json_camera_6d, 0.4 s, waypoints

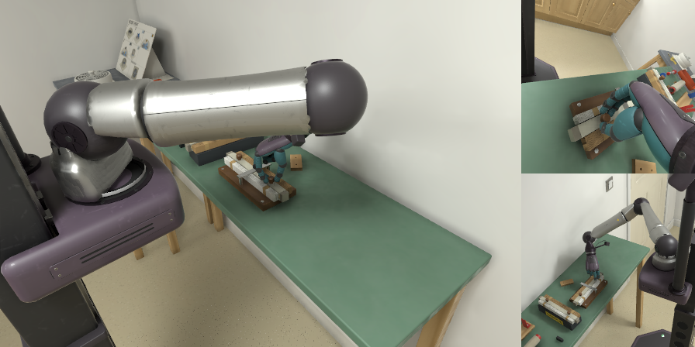R 27 11 929, 4 83 55, -97 -10 23, 13, tips 12 30 125, 24 57 125, 6 60 126, -10 43 56, -22 42 51. Base. Camera 594, -5 -83 -56
{"arm": {"position": [0.027, 0.011, 0.929], "rotation": [-0.247, 0.542, -0.803, -0.968, -0.103, 0.228], "gripper": 0.013, "thumb": [0.012, 0.030, 0.125], "index": [0.024, 0.057, 0.125], "middle": [0.006, 0.060, 0.126], "ring": [-0.010, 0.043, 0.056], "little": [-0.022, 0.042, 0.051]}, "base": [0.000, 0.000, 0.000]}

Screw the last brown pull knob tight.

{"arm": {"position": [0.028, 0.010, 0.930], "rotation": [-0.246, 0.548, -0.799, -0.968, -0.099, 0.230], "gripper": 0.026, "thumb": [0.015, 0.026, 0.125], "index": [0.024, 0.067, 0.125], "middle": [0.006, 0.068, 0.126], "ring": [-0.010, 0.040, 0.061], "little": [-0.022, 0.039, 0.056]}, "base": [0.000, 0.000, 0.000]}
